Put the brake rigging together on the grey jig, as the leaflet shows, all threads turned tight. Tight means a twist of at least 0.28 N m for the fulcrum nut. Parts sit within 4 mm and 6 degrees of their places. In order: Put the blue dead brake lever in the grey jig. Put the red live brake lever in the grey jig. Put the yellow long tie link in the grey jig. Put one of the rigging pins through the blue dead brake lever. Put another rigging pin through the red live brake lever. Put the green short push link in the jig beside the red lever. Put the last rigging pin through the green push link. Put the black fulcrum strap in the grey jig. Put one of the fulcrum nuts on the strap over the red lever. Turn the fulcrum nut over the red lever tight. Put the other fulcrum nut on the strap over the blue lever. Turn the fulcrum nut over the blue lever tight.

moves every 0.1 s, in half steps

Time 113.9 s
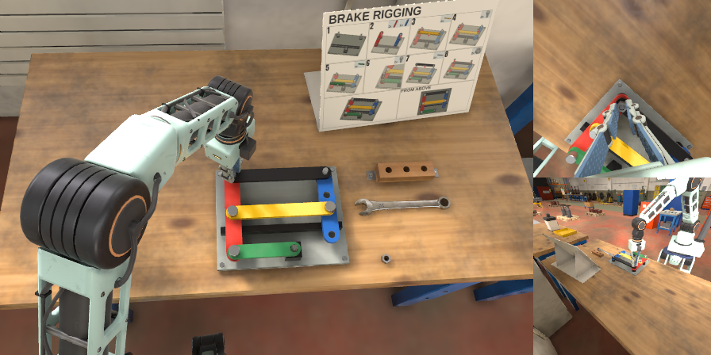C566 R494724349500600500557500582018e464605283

R498500501500596500500
R500500500502580499500
R500500500502546499500
R501500502500516500500
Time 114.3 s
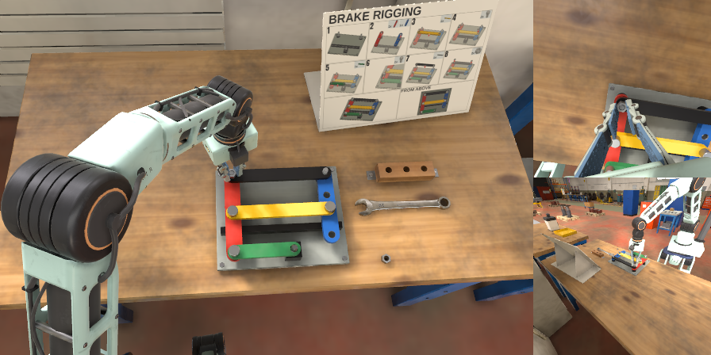C566 R493724349500600500589500546018e459605284

hold
hold
R501500502500500500513
hold
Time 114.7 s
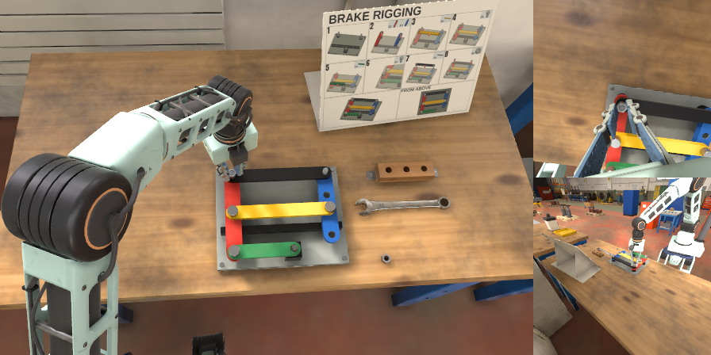C566 R493723349500600500589500546025e459606284

R500500500
hold
R499500498500492500500
R500500500500462500500
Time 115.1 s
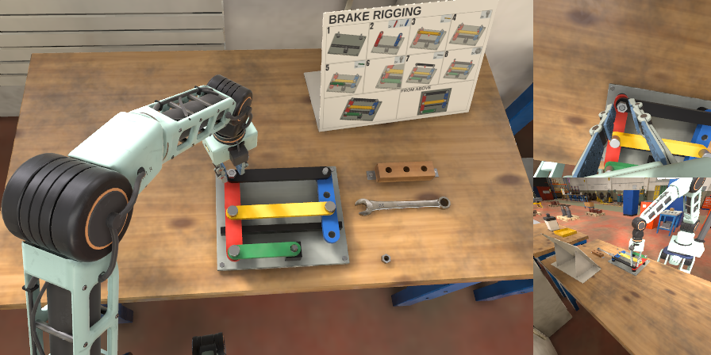C566 R493724349500600500586500551031e459606284

R500500500500428500500
R500500500500408500500
R500500500500400500500
R500500500500396500500e536496487
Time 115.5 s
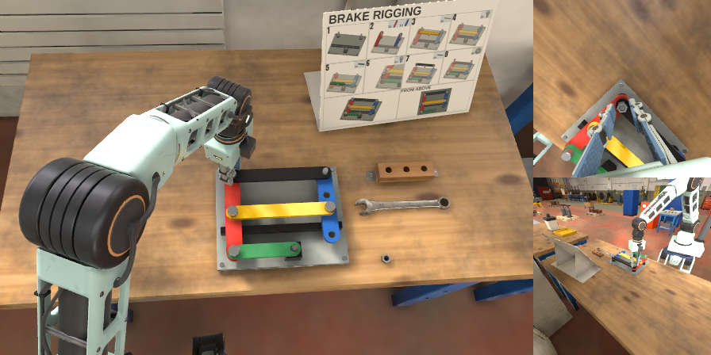C566 R493724349500600500533500594031e463605283

R500500500500394500500
R500500500500396500500
R500500500500396500500
R500500500500396500500
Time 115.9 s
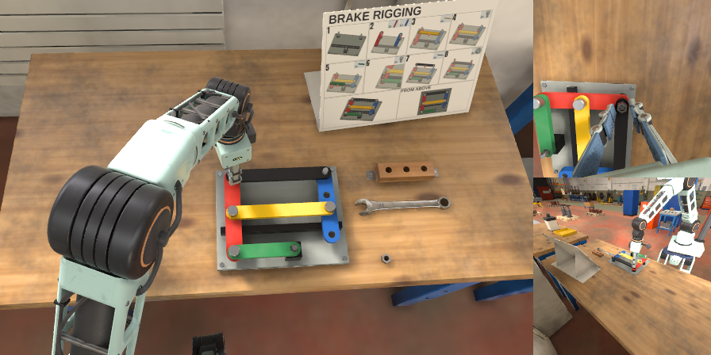C566 R493724349500600500456500590031e470604280

R500500500500396500500
R500500500500396500500
R500500500500398500500
R500500500500398500500
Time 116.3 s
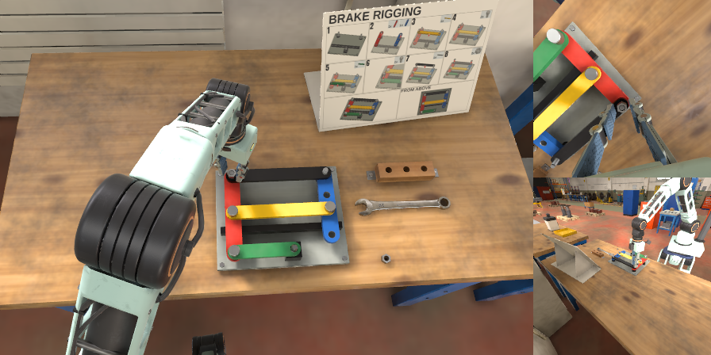C566 R493724349500600500405500532031e476605278

R499500498500398500500
R500500500500394500500e534508490
R500500500500396500500
R500500500500396500500
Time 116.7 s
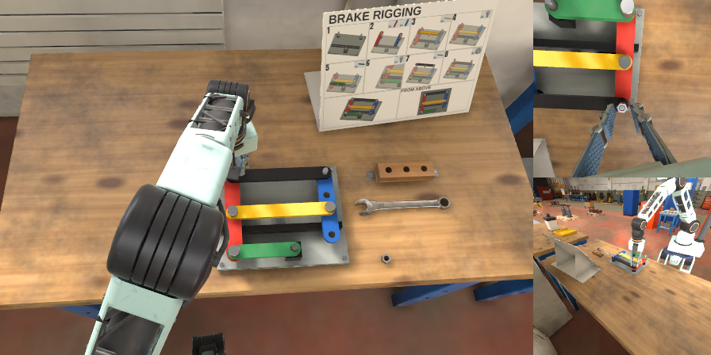C566 R493723349500600500411500454031e483606276

R500500500500396500500
R500500500500396500500
R500500500500398500500
R500502500500410500500
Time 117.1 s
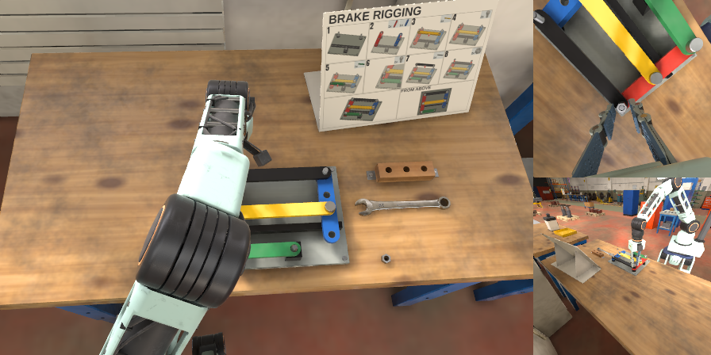C566 R493723349500600500469500405031e489608274

R500500500502426499500e527510492
R500500500502456499500
R500500500500484500500
hold
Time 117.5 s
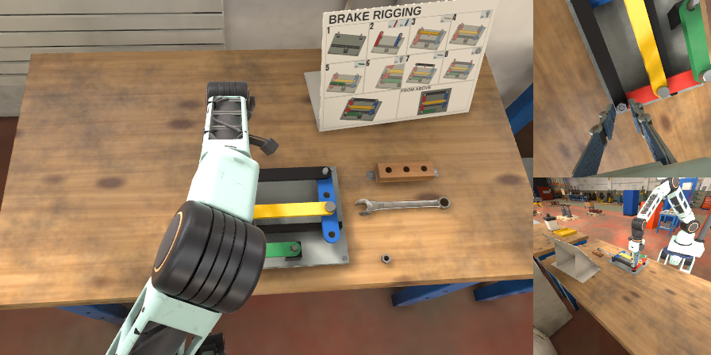C566 R493723349500600500496500400031e493609273

R500500500500502500469
hold
R500500500
hold
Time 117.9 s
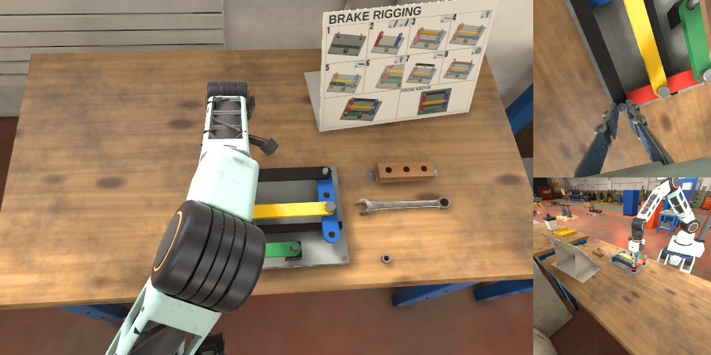C566 R493724349500600500495500400019e492609273

hold
hold
R500500500500506500500
R500500500500538500500
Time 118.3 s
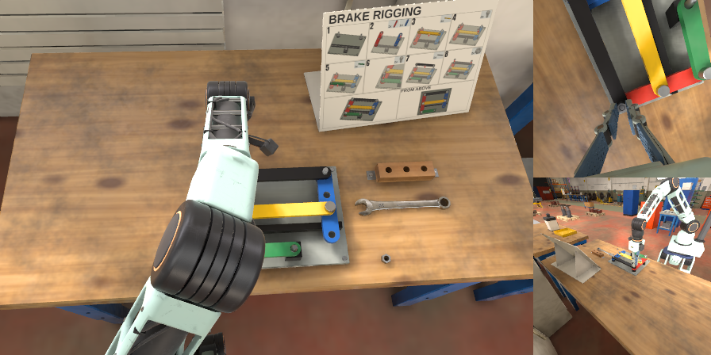C566 R493724349500600500489500401018e492609273

R500500500500576500500
R499500498500596500500
R499500498498604501500
R499500498498606501500
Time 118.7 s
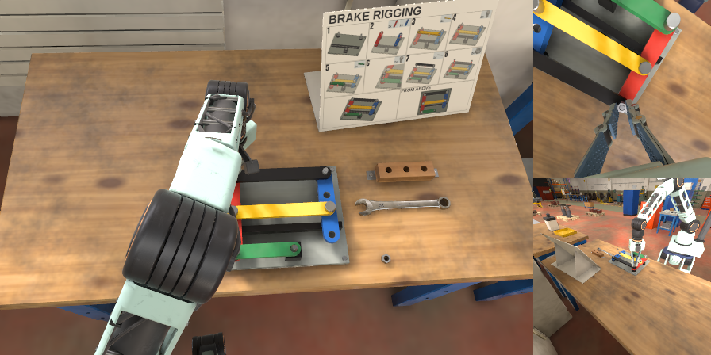C566 R493724349500600500426500433018e486607275

R499500498500608500500
R499500498498610501500
R499500498498610501500e476496509
R499500498500608500500
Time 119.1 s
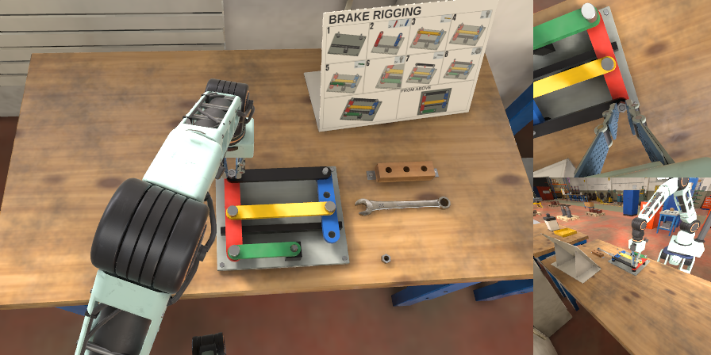C566 R493724349501600500400500509018e479605277

R499500498501608502500
R499500498501608502500
R499500498501608502500
R499500498501608502500
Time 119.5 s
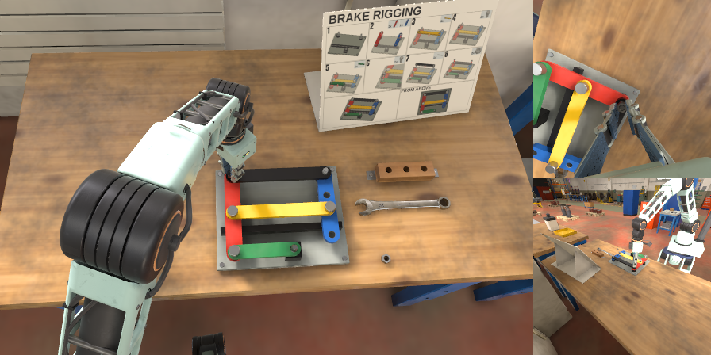C566 R493724349500600500440500580018e473604279

R499500498501610502500
R499500498501608502500
R499500498500608500500e477502508
R499500498500608500500
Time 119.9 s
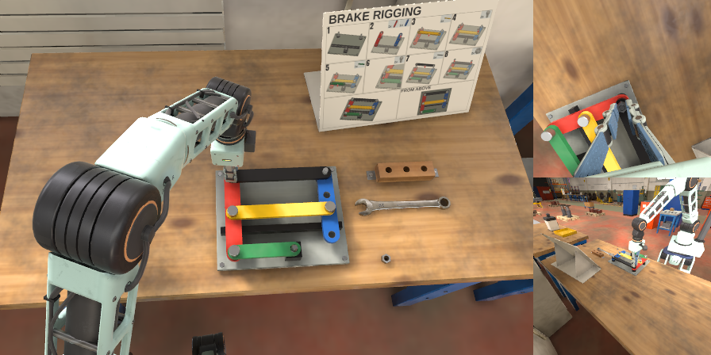C566 R493724349500600500517500599018e467604281

R499500498501608502500
R499500498500608500500
R499500498500608500500
R499500498500608500500
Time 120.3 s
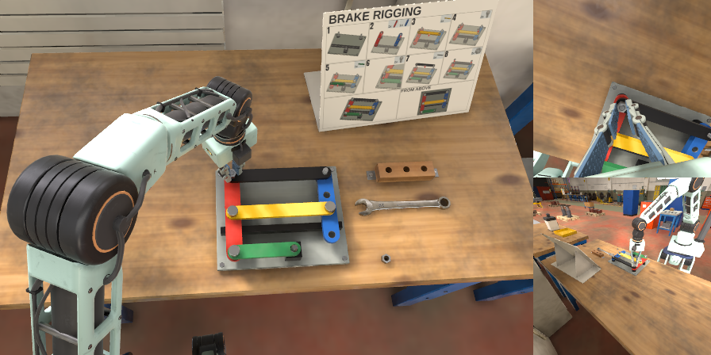C566 R493724349500600500584500554018e460605283

R499500498500606500500
R500500500500594500500
R502500499500580500500
R502500499500546500500
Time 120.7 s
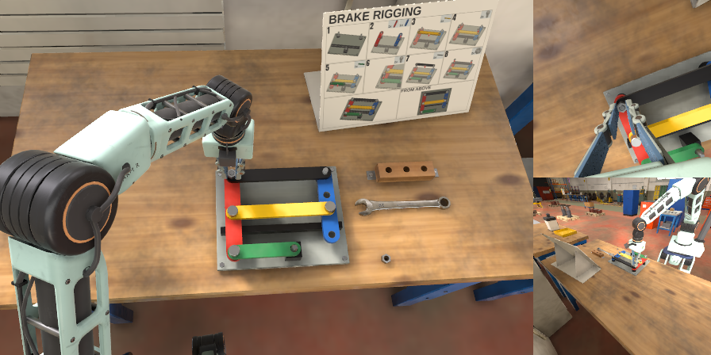C566 R493724349500600500600500491018e454607286

hold
hold
R502500499500500500513
hold
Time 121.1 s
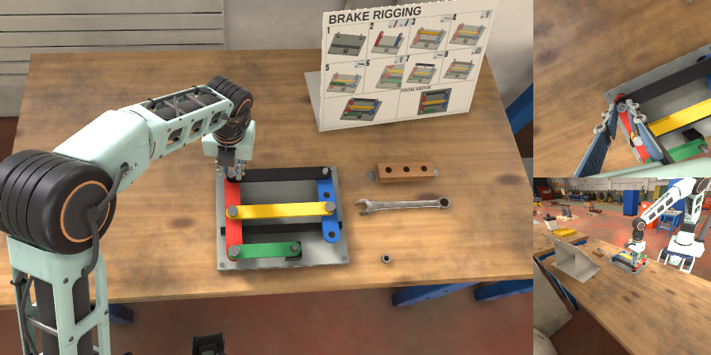C566 R494724349500600500599500488025e454607286

hold
R498500501
R498500501500492500500
R498500501500460500500
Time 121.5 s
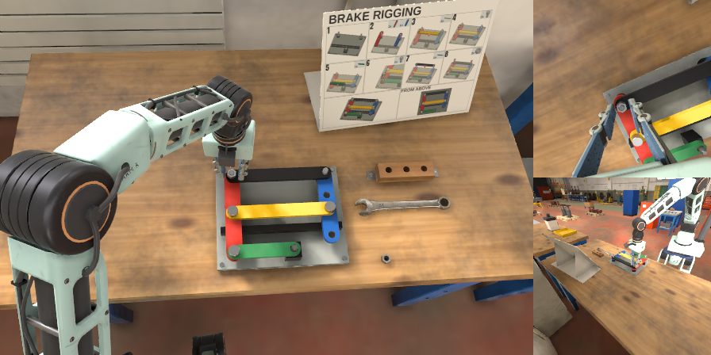C566 R493724349500600500600500495031e454607286

R500500500500424500500e527492488
R502500499500404500500
R500498500500394500500
R498500501500390500500
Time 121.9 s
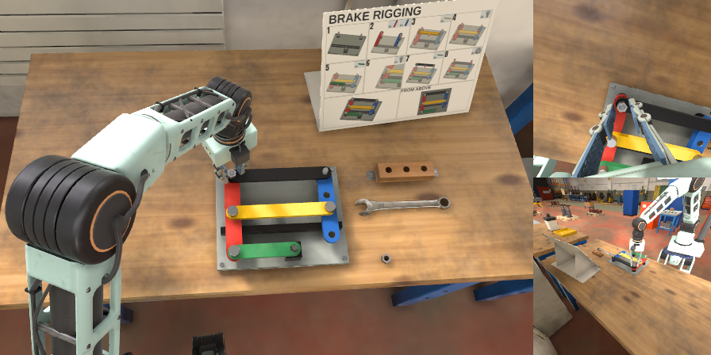C566 R493724349500600500577500563031e460605284

R500500500500390500500
R502500499500392500500
R500500500500392500500
R500500500500390500500
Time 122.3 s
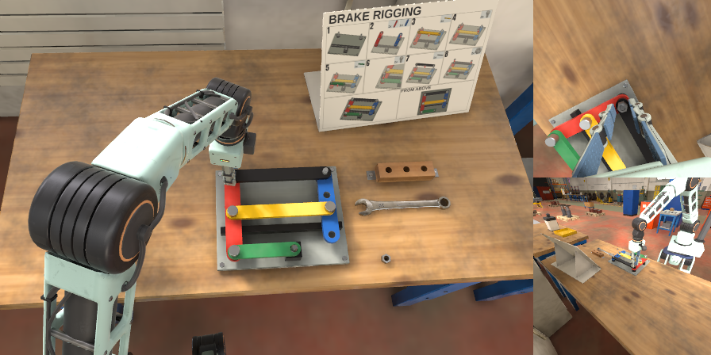C566 R493724349500600500505500600031e466605281

R500500500500392500500
R500500500500390500500e534500490
R500500500500392500500
R500500500500390500500
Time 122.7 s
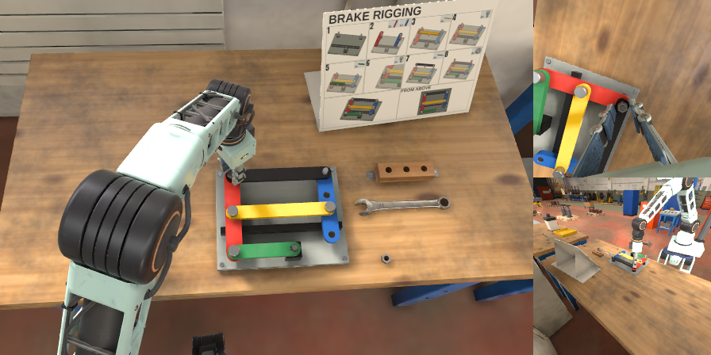C566 R493724349500600501430500572031e472604279

R498500501500390500500
R500500500500390500500
R500500500499392498500
R500500500499390498500e535508491
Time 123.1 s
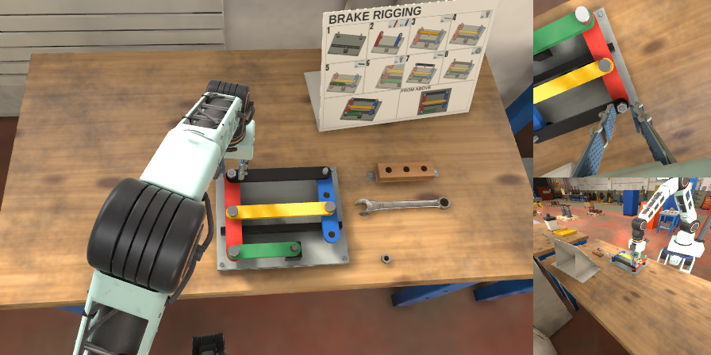C566 R493724349500600500400500496031e478605277

R500500500500392500500
R502500499500390500500
R500500500500392500500
R498500501500390500500
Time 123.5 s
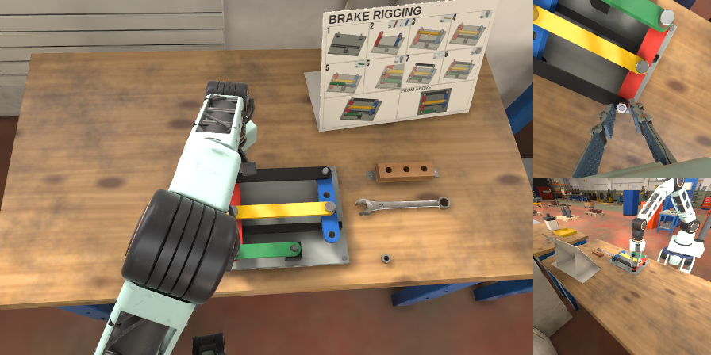C566 R493724349500600500435500424031e486607275

R500502500500390500500
R500502500500390500500
R500500500500392500500
R500500500500404500500
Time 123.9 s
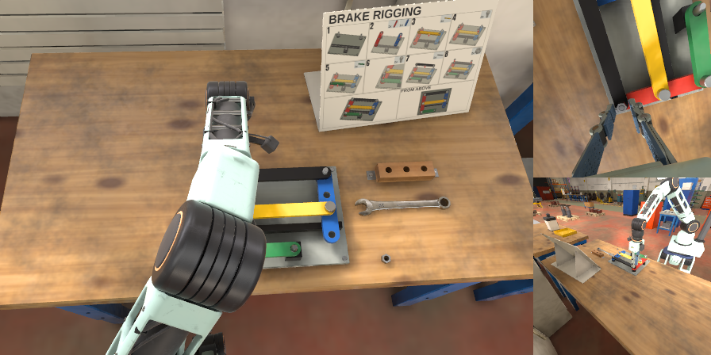C566 R493724349500600500512500401031e493610273

R500500500500420500500e529514492
R500500500500454500500
hold
R498500501
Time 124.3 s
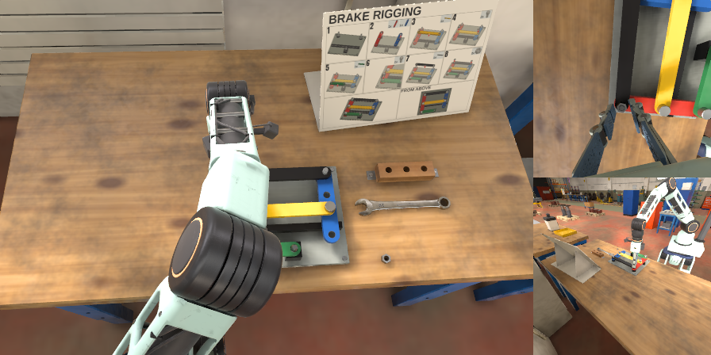C566 R493724349500600500540500408031e497612272

R498500501500500500469
hold
hold
hold
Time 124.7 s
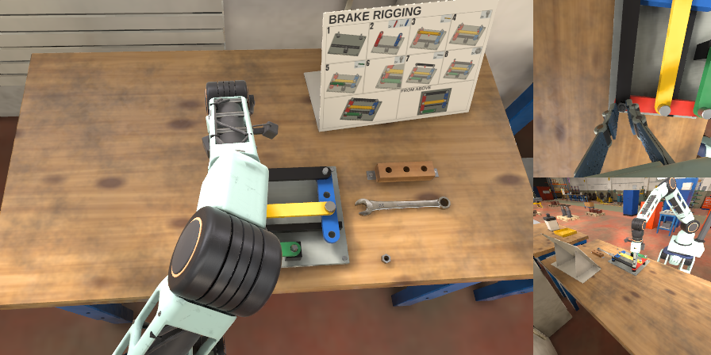C566 R493724349500600500540500408019e496612272

hold
hold
R500500500500506500500
R500500500500538500500
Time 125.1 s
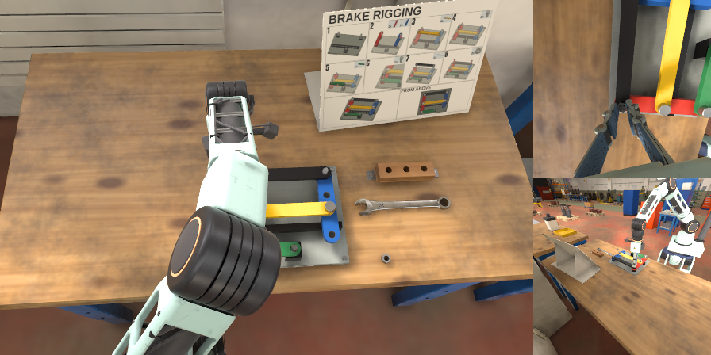C566 R493724349500600500535500406018e496612272

R500500500500572500500
R500500500500592500500
R500500500500600500500
R500500500500600500500
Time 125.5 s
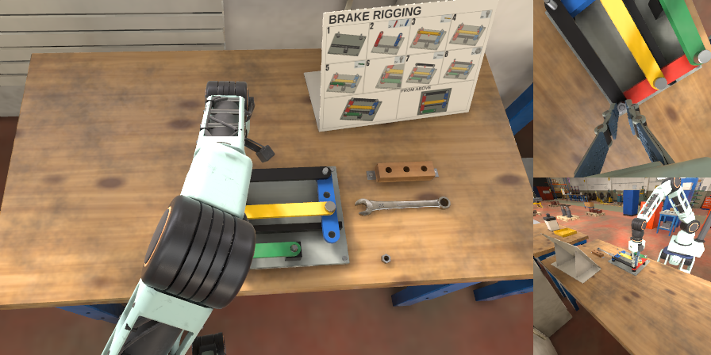C566 R493724349500600500466500406018e490609274

R502500499500602500500
R501500497500604500500e475492507
R499500498500604500500
R499500498500604500500
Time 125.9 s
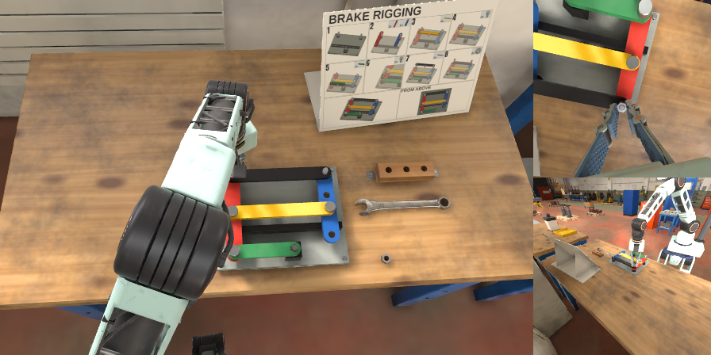C566 R493724349500600500410500457018e484607276

R499500498500602500500
R499500498500604500500
R499500498501604502500
R499500496501604502500
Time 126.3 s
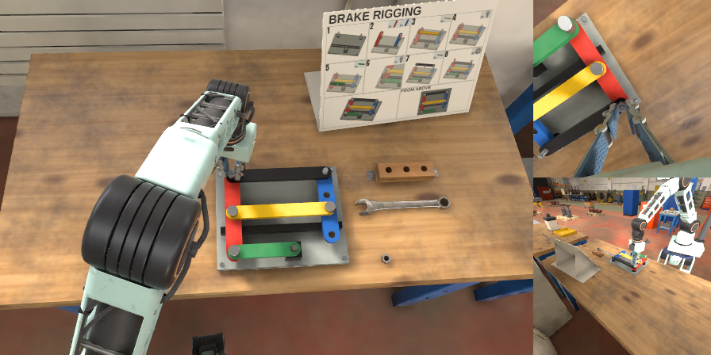C566 R493724349500600501406500533018e477605278

R499500496500602500500
R499500496498604501500
R497500499499602503500e481500507
R497500497501602502500
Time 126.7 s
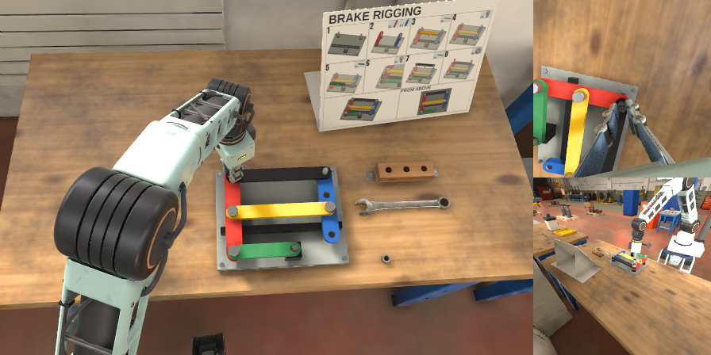C566 R494724349500600500457500590018e471605280

R497500499501602502500
R497500499501604502500
R497500499500604500500
R497500499500602500500
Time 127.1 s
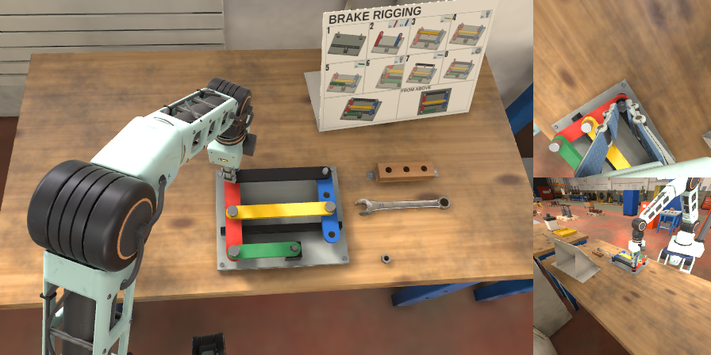C566 R494724349500600500533500594018e465605282

R497500499501602502500
R497500499501604502500
R498500501500602500500e477504508
R498500501500600500500
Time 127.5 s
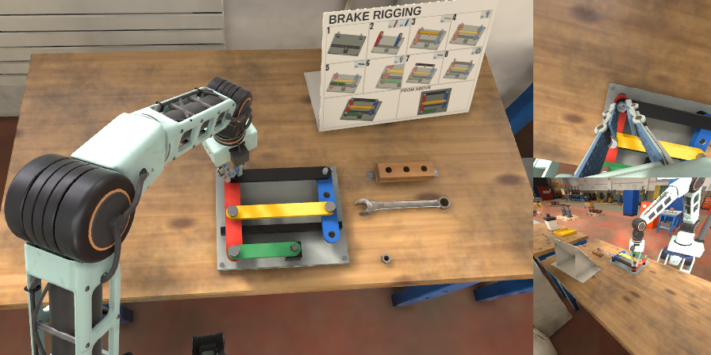C566 R493724349500600500590500543018e459606284

R498500501500600500500
R498500501500590500500
R498500501500576500500
R500500500500544500500
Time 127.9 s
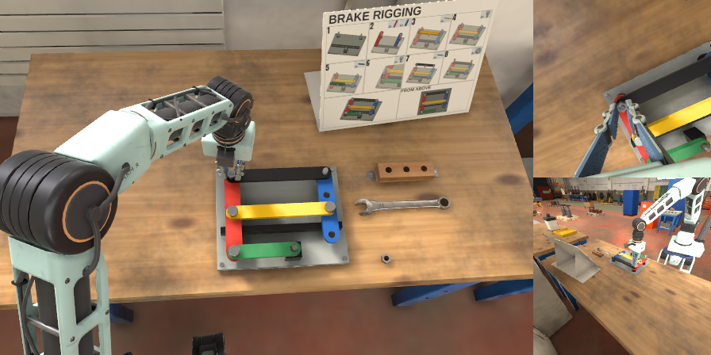C566 R493724349500600500598500483018e454607286

hold
hold
R500500500500500500513
hold
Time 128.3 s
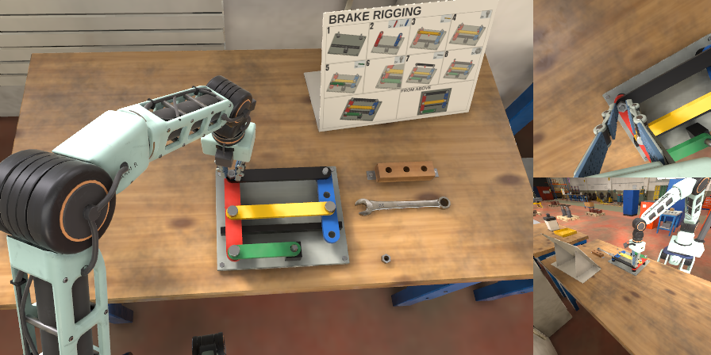C566 R493724349500600500598500480025e453607286

hold
hold
R500500500500492500500
R500500500500460500500
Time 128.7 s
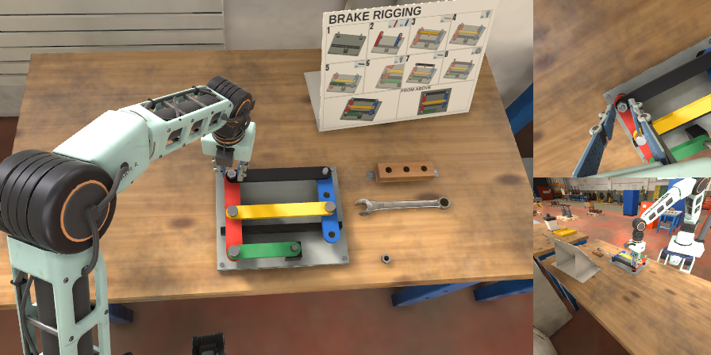C566 R493724349500600500599500486031e453607286

R500500500500424500500
R500500500500402500500
R500500500500396500500
R500500500500390500500
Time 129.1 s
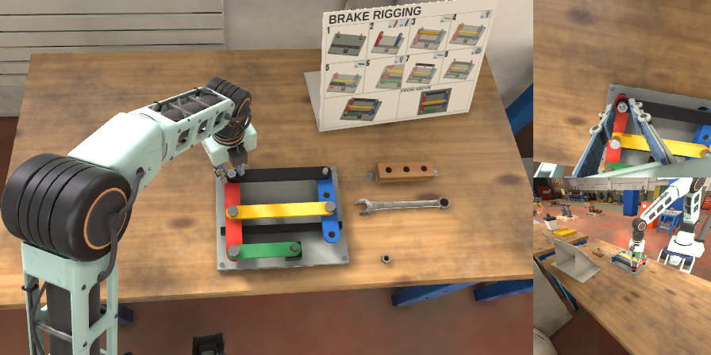C566 R493724349500600500582500557031e458606284

R500500500500388500500
R500500500500392500500e536494487
R500500500500392500500
R501498502500392500500
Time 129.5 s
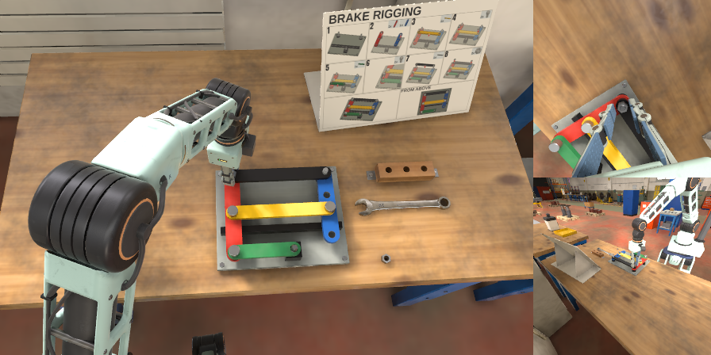C566 R493724349500600500513500599031e466605282

R500500500500392500500
R500500500500390500500
R500500500498392501500
R500500500498392501500
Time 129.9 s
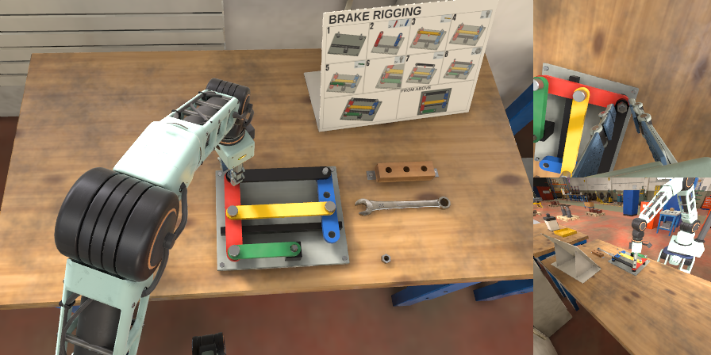C566 R493724349500600500436500577031e472605280

R500500500500390500500
R500500500500392500500
R500500500500390500500e536506489
R500500500500392500500
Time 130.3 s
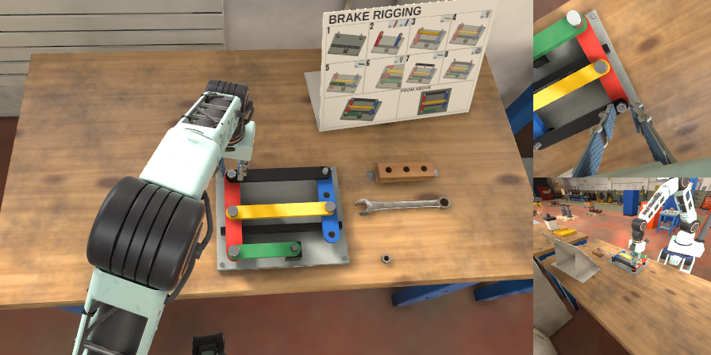C566 R493724349500600500400500504031e478605278

R502500499500392500500
R500502500500390500500
R500502500500392500500
R500500500500394500500
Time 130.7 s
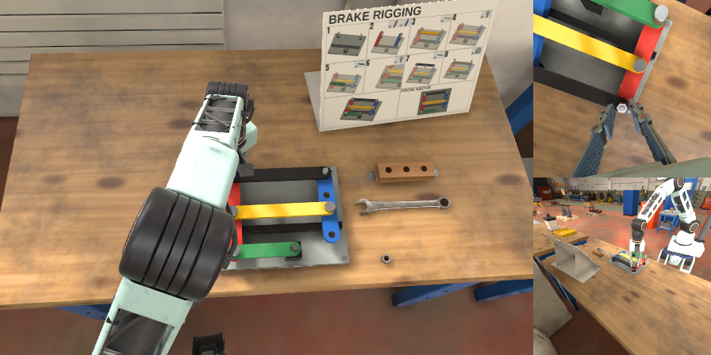C566 R493724349500600500429500429031e485607276

R498500501500392500500
R500500500500390500500e538514488
R500500500500394500500
R500500500500404500500
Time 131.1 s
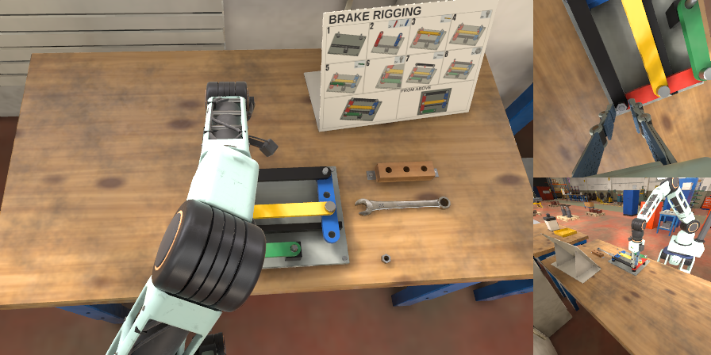C566 R493724349500600500503500400031e492610273

R498500501500418500500
R500500500500454500500
hold
hold
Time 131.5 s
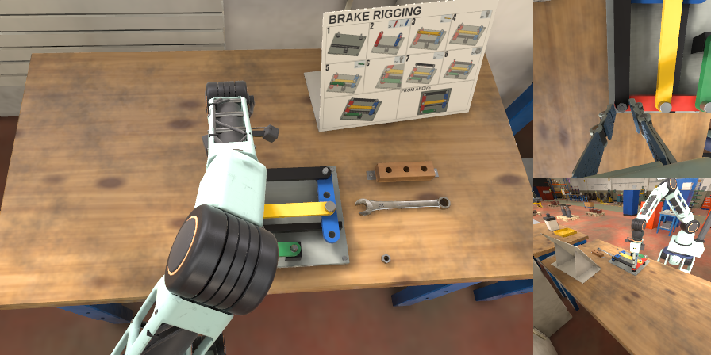C566 R493724349500600500532500405031e496611273

R500500500500500500469
hold
hold
hold
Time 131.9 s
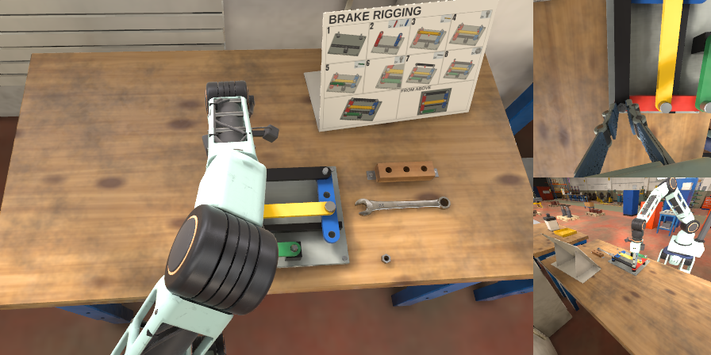C566 R493724349500600500532500405019e496611273

hold
hold
R500500500500506500500
R500500500500540500500
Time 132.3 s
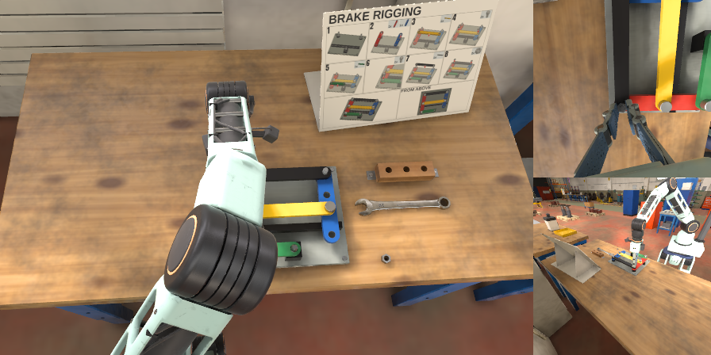C566 R493724349500600500526500404018e495611273

R500500500500576500500
R499500498500596500500
R499500498500606500500
R499500498500610500500e473488508
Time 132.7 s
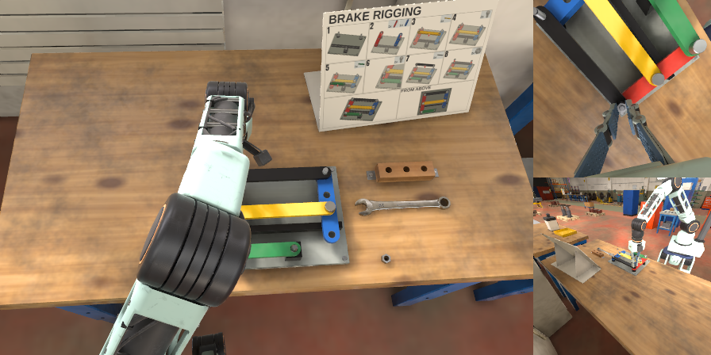C566 R493724349500600500454500411018e489608274

R499500498500608500500
R499500498500608500500
R499500498500610500500
R499500498501610502500
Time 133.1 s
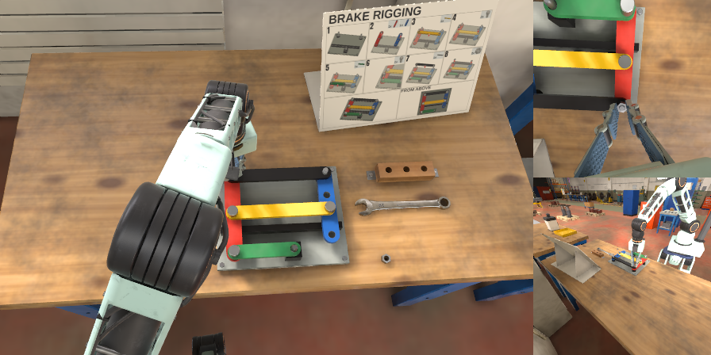C566 R493724349500600500404500474018e483606276

R499500498501610502500
R499500498500610500500
R499500498498610501500
R499500498499610503500
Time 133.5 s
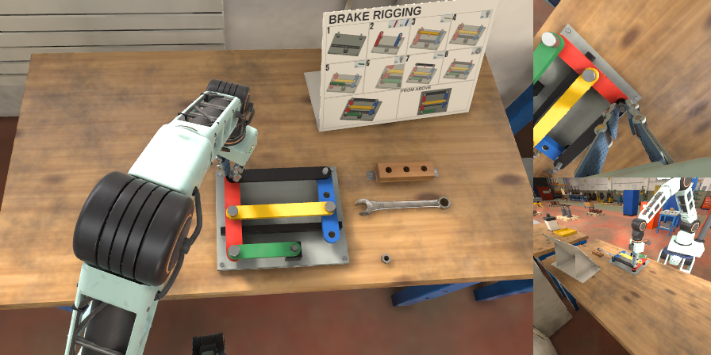C566 R493724349500600500416500554018e475605279

R499500498500610500500e477498506
R499500498500608500500
R499500498500608500500
R497500499500610500500
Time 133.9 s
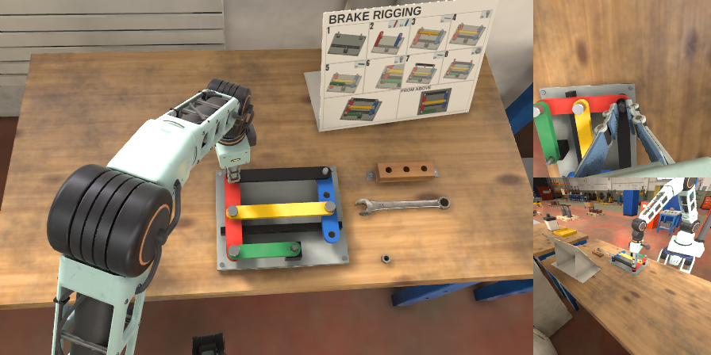C566 R493724349500600500483500599018e470605281

R497500499500610500500
R497500499500610500500
R499500498501608502500
R499500498501608502500
